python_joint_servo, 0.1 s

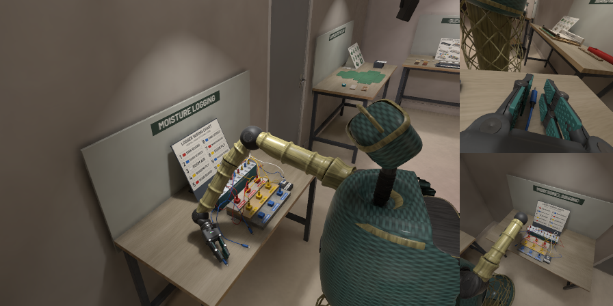R joints 103 19 28 87 10 -75 36, 618 -50 36, -73 57 -37, 61 79 1, 24. Torso joints 733. Base. Camera 228 808 1166, 31 -80 -52, -94 -33 -5
arm.servo_j([1.804, 0.326, 0.481, 1.517, 0.176, -1.317, 0.622])
arm.gripper.move(0.024)
torso.move(0.733)
base.move(0.000, 0.000, 0.000)

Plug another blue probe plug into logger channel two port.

arm.servo_j([1.796, 0.324, 0.480, 1.512, 0.175, -1.311, 0.618])
